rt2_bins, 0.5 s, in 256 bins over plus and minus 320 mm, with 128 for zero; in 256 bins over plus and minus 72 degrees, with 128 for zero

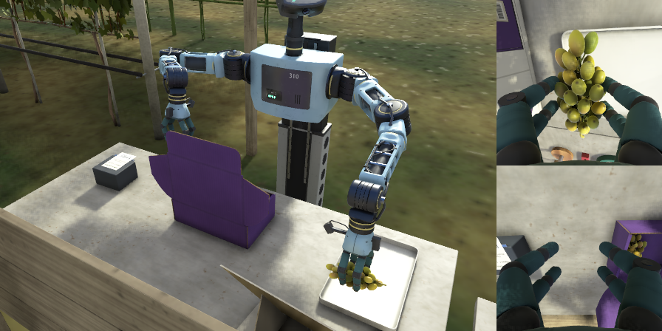R 395 -294 199, 15 0 -99, 0 100 0, 49, tips 19 -33 131, 19 33 131, -19 33 131, -19 -33 131. L 630 438 101, 20 7 -98, -98 7 -20, 48, tips 19 32 131, 19 -32 131, -19 -36 131, -19 34 131. Base. Camera 1341 543 856, -73 -42 -53, -49 87 -1

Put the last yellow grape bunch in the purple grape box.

0 128 128 128 128 128 128 141 128 128 128 128 128 128 128 128 128 128 128 128 101 84 140 118 153 84 180 128 128 128 128 128 128 128 128 128 128 128 128 128 128 128
